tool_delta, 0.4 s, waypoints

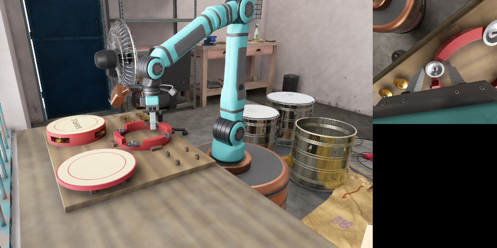R -135 383 1021, 0 100 0, 15 0 -99, 54. Camera 424, 0 35 94, 100 0 0

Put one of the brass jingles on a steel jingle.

R495487460500500499500
